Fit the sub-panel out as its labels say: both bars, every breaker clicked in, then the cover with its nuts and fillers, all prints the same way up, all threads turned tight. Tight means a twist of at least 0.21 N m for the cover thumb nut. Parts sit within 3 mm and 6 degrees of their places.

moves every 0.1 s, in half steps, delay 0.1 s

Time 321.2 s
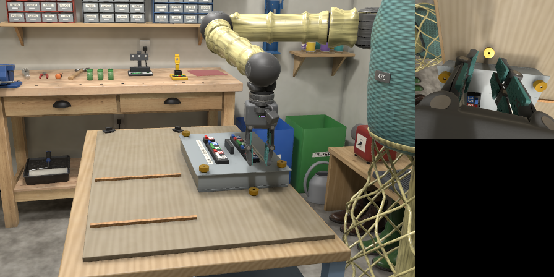C518 R532604526501600500400501496035e507530643

R491532492501478502500
R497542497500490500500
R499534498498496501500e502524499
R500518500
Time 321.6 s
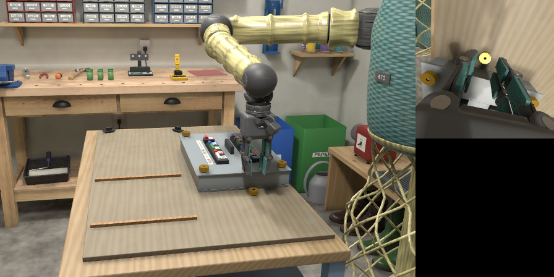C518 R530610525500600501402501481035e507532640

R501508502
hold
hold
R500504500
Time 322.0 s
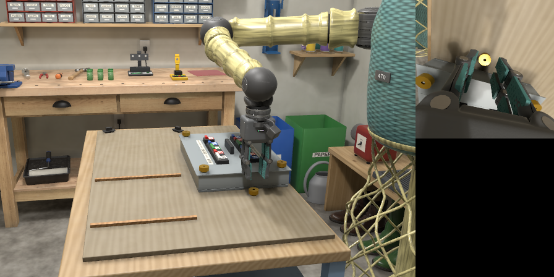C518 R530613525500600500402500481035e507534640

R500510500500498500500
R500526500
R500542500502498499500e500520494
R500548500e501526496
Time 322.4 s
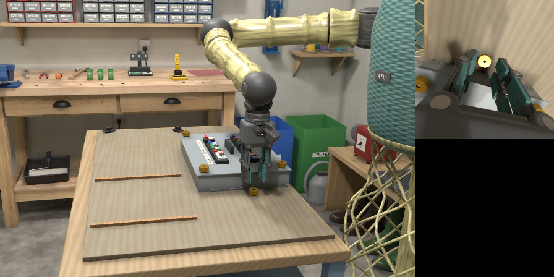C518 R530617525500600500402500480035e507535640

R500544500e502528499
R502532499
R502518499
R500506500
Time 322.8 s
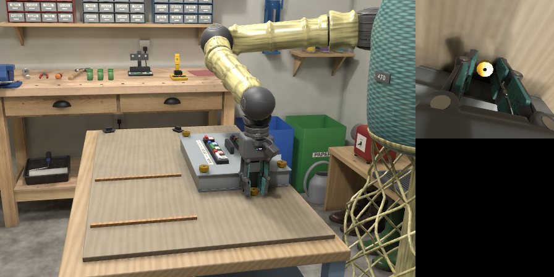C518 R530625525500600501402501479035e507541639

hold
hold
R500498500498500501483
hold
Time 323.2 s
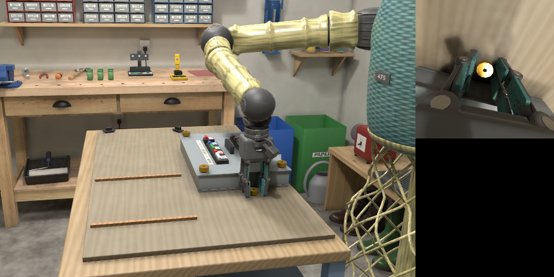C518 R530626525500600501402500479034e507541639

hold
hold
hold
R501494497
R501488497500500500490
